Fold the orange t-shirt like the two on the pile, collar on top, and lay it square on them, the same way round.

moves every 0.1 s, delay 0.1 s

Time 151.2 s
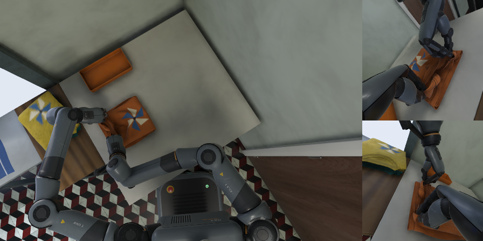C583 R425805261488599498479499598000t514539623i524549624m506552625r487548621e526741247 L410806290499599511400500490000t513455622i524450625m506449626r487452621e388733202

hold
R500500500499499500500t508536481i498480490m500490494r500502500 Lt509468482i498522489m500513492r500499500
Rt505518492i500496498m500499498r499508500e501493501 Lt506486493i499507496m500500498r499492500
Rt503497499i501511500m500510499r499513501 Lt504509500i501489500m500490499r499487501
Rt503488500i502516500m500513500r499516501 Lt503517502i501485501m500486499r499485500
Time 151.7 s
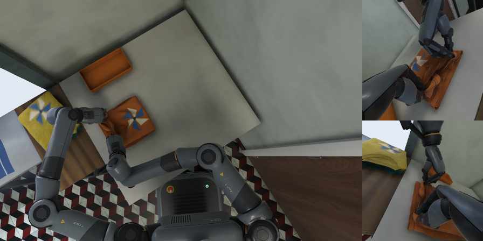C583 R425805260488599497478500597000t514539623i524549625m506553625r487550621e526740247 L410806290499599511400500490000t513455622i524450625m506448626r487450621e388733202

R500501499t504486501i502517499m500513500r499511500 L499500500t504520502i502483500r499489500
R500500498i501510500m500506501e500493500 L498500500t502513501i501491500m500493500
R500500497t500497501i500503501r500502499e497489499 L497500499t501504500i500497500
R500499497i500499501e498490499 L497499499t500499500i500501500
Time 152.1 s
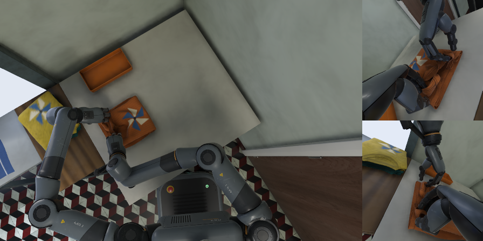C583 R425805260488599497478500597023t518527623i525567624m506567624r486565621e526739247 L409806290499599511400500490023t517473624i525433625m506435625r486435621e388733202

R501496497e499489500 L497495499
R502492498e500488501 L498491499
R502487500e501489502 L498486500
R503484500e503484502 L498484500e500492498
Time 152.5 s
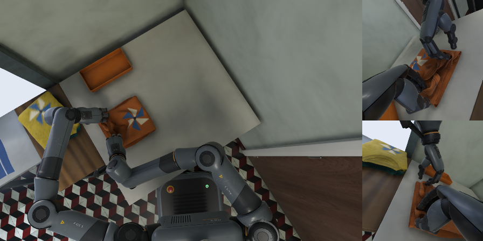C583 R425804259488599497478500597023t517527624i525566625m506567625r486566621e525734247 L408804290499599511400500490022t517473624i525434625m506434625r486434621e388732201

R504482500e504477502 L499482500
R505480502e504479502 L500479500
R506481502e506486503 L501481500499500500500
R506481503 L501482502
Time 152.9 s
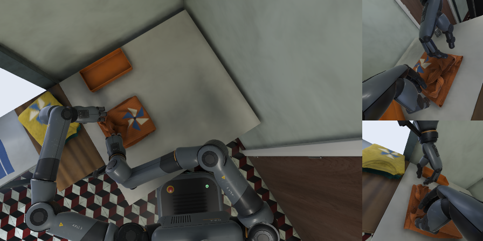C583 R427796259488599497478500597023t517527624i525566625m506567625r486566621e527726248 L408796290499599511400500490022t517472624i525434625m506434625r486434621e388728200

R506484503 L502485501
R505488502 L502488501
R503493501
L500498500
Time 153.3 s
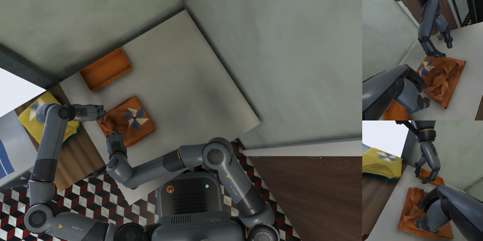C583 R429789260488599497477500597023t517527624i525566625m506567625r486566621e530722250 L408790290499599510400500490022t517472624i525434625m506434625r486434621e388727200

hold
hold
hold
hold
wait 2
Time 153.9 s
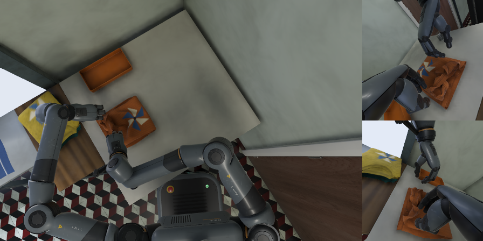C583 R430788260488599497477500597023t517527624i525566625m506567625r486566621e530722250 L408789290499599510400500490022t517472624i525434625m506434625r486434621e388726200

R507500509500497500500t500495500i500505500m500504500r500505500 L504499500499498501500t500505500i500495500m500495500r499494500
R513500519500494500500t500490500i501510500m500510500r499511500 L507498500498496503500t500511500i501489500m500489500r499489500
R518499526501492499500t500485500i501515500m500515500r499515500 L510498501498495504500t500515500i501485500m500485500r499488500
R520500529501490498500t500486500i501514500m500514500r499514500 L512498501497494505500t500514500i501486500m500486500r499487500
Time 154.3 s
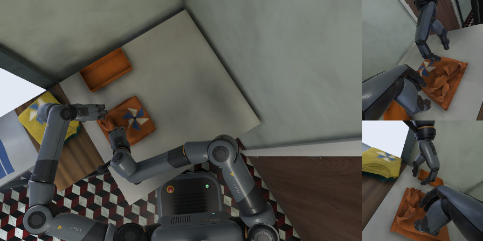C583 R433789266489599497472500596036t517521624i526573625m506573625r485574621e534722252 L410789290496600508401497486037t517480624i526426625m506426625r485426621e388726200

R520502531501488498500e528496510 L512499501497493506500
R520504532501487498500e527498509 L512500501497492506500
R519506532501486498500e523499507 L512502500496491506500
R518509530501485498500e521503506 L512503501495491507500
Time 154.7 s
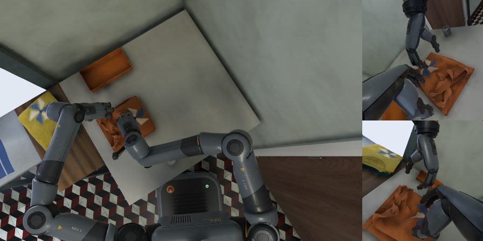C583 R442790279493600497454499589059t517509624i527585625m506585625r484585621e545721256 L415789290486599502404487475059t516491624i527415625m506415625r484416621e388725200

R515511526501485498500e518507505 L510506501495491507500
R512513522502485498500e513505503 L509507501496491507500
R509515517502486498500 L507508501496491506500
R506515513501487499500 L505509500496491506500
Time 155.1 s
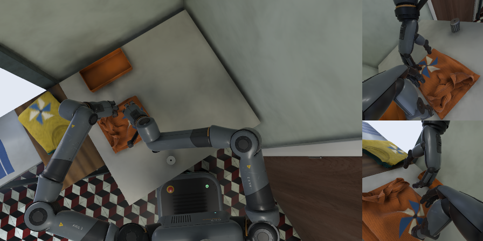C583 R449795290497600498435499576059t517509624i527585625m506585625r484585621e553723258 L419791290476597492410475464059t516491624i527415625m506415625r484416621e389725202

R504516509501488499500 L503510500496492506500
R503515505501489499500 L503510501497494505500
R502513502501491499500 L502509501498495504500
R501510501501493499500 L501507500498496503500
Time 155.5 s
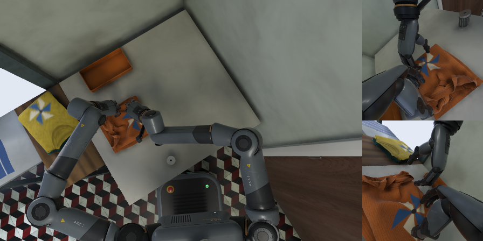C583 R451802294499600499422499563059t517509624i527585625m506585625r484585621e554726259 L420796290469594484417465456059t516491624i527415625m506415625r484416621e390726205

R500506500 L500504500499498502500
L500501500
hold
hold
hold
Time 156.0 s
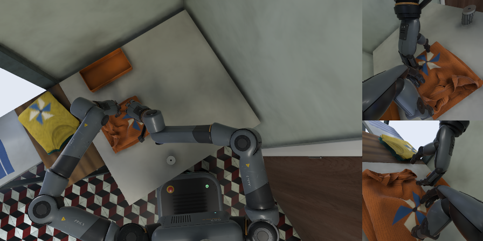C583 R451804294499600500420500560059t517509624i527585625m506585625r484585621e554727259 L420797290468593482420463454059t516491624i527415625m506415625r484416621e391727206

R500500500
R500501500
R500502500
hold
R501501500
R500502500
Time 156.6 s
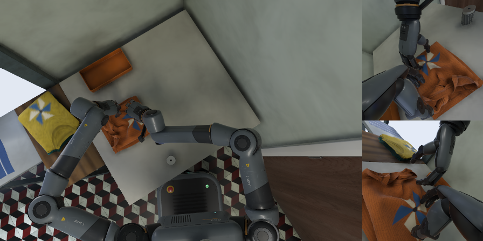C583 R451805294499600500420500560059t517509624i527585625m506585625r484585621e554728259 L420797290468593482419463454059t516491624i527415625m506415625r484416621e391727206

R500502500
R500502500
hold
R500501500
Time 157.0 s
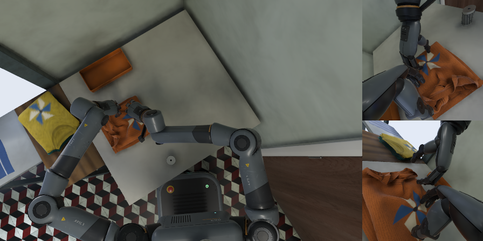C583 R451806294499600500420500560059t517509624i527585625m506585625r484585621e554728259 L420797290468593482420463454059t516491624i527415625m506415625r484416621e390727206

R500502499
hold
R500502500
hold
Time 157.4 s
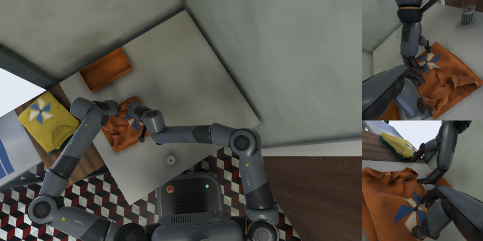C583 R451806294499600500420500560059t517509624i527585625m506585625r484585621e554729259 L420797290468593482420463454059t516491624i527415625m506415625r484416621e391727206

R501502500
hold
R500502500
hold
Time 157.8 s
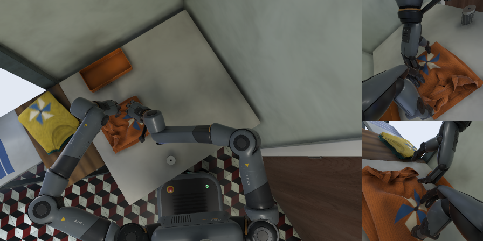C583 R451807294499600500420499560059t517509624i527585625m506585625r484585621e554729259 L420797290468593482419463454059t516491624i527415625m506415625r484416621e391727206

R500502500
hold
hold
hold
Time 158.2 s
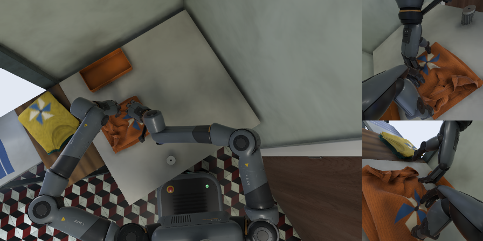C583 R451808294499600500420499560059t517509624i527585625m506585625r484585621e554730259 L420797290468593482420463454059t516491624i527415625m506415625r484416621e391727206

hold
R500501500i500500499
R500502500 L499505499
R500503499 L497509499499500500500
R500504499 L495510498
R501504500 L494508496
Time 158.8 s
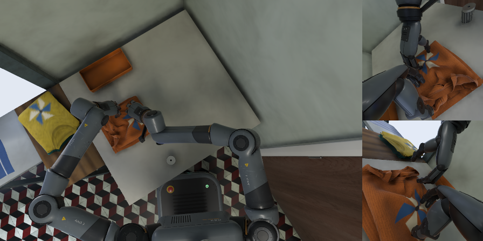C583 R450808294499600500420499560060t517509624i527585624m506585625r484585621e554730259 L419799290468593481419462454059t516491624i527415625m506415625r484416621e390728207

L492505494
L490502493
R500502500i500499501 L489501493
L489501493
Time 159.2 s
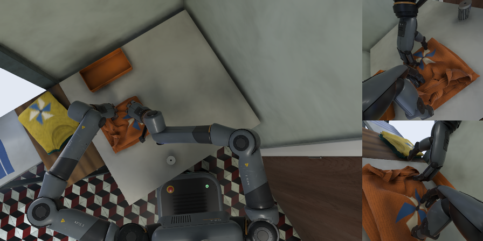C583 R451809294499600500420499560060t517509624i527585624m506585625r484585621e554731259 L415801287468593481420462454059t516491624i527415625m506415625r484416621e390728204

L489501494
Rt500500499 L489501494
Rm500501500 L489502494
L489502493
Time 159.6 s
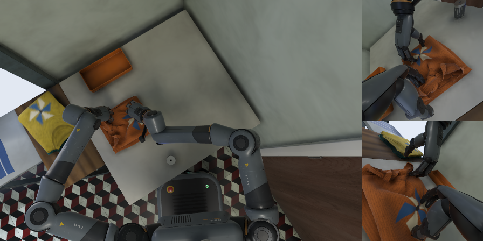C583 R450809294499600500420499560060t517509623i527585625m506585625r484585621e554731259 L410802284468593481419462454059t516491624i527415625m506415625r484416621e389727201

L489502493
L489502494
L489502495e499495495
L489503495e499495494
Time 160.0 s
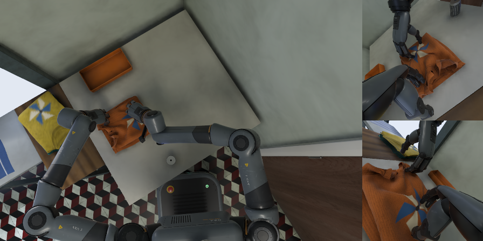C583 R450809294499600500420499560060t517508623i527585625m506585625r484585621e554731259 L405803281468593481419463454059t516491624i527415625m506415625r484416621e388726198

Rr500500501 L489503494e499497495
Rt500500501 L489503493
L489502494
L489502494
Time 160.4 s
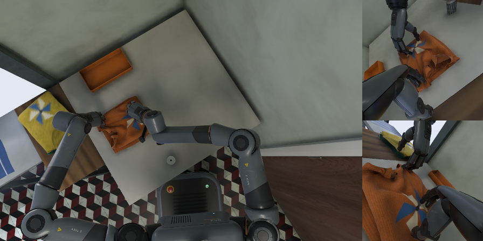C583 R450809294499600500420499560061t517508623i527585625m506585625r484585622e554731259 L401804279468593481419463454059t516491624i527415625m506415625r484416621e387724196

L488503494
Rr500500499 L488503495
L489502495
L490501494
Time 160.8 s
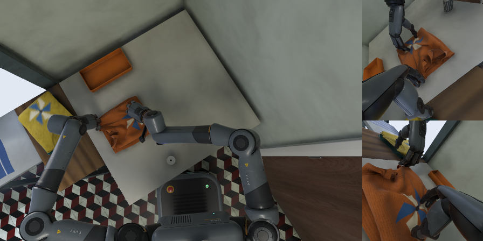C583 R450809294499600500420499560060t517508624i527585625m506585625r484585621e554731259 L395805276468593481419463454059t516491624i527415625m506415625r484416621e387724193

Rm500499500 L491499494
Ri500499500 L492495494
L495492495
Ri500499500 L498490496
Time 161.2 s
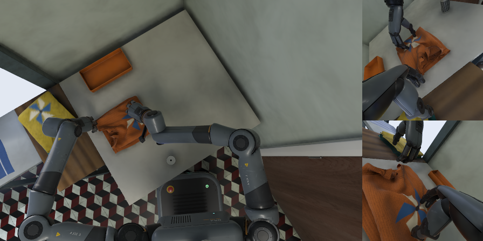C583 R450809294499600500420499560060t517508624i527585625m506585625r484585621e554731259 L392804274468593481419463454059t516491624i527415625m506415625r484416621e386722191

Rt500501499i500499499 L500488498
L502488499
Rm500501500 L503488499
L504487499
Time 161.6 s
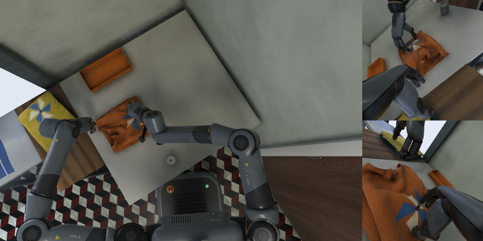C583 R450809294499600500420499560059t517509623i527585624m506585625r484585621e554731259 L392799273468593481419463454059t516491624i527415625m506415625r484416621e387720189

L504487499
Ri500499501 L503488499
Rt500500501 L502493500
hold
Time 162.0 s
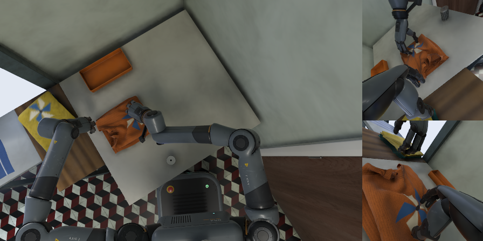C583 R450809294499600500420499560060t517509623i527585624m506585625r484585621e554731259 L393793272468593481419463454059t516491624i527415625m506415625r484416621e387718187

Rr500500501
hold
hold
Rr500499500 L511497499
L523493499
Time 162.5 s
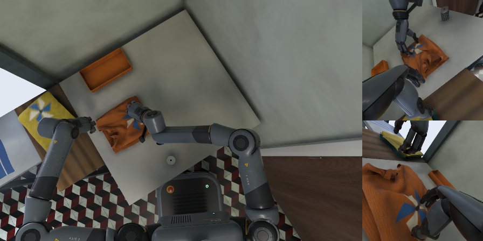C583 R450809294499600500420499560060t517509624i527585625m506585625r484585622e554731259 L394793272468593481420462454059t516491624i527415625m506415625r484416621e387718187

L532491499500499500500
L537491499
L540493498500499500500
Rr500500499 L541497498500498500500
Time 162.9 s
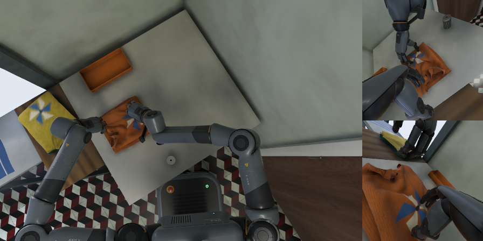C583 R450809294499600500420499560060t517509624i527585625m506585625r484585621e554731259 L408789271468593481420462453059t516491624i527415625m506415625r484416621e387717187

Rt500500499 L538501497
L534505497500498500500
L529509497
L523512497500499499500
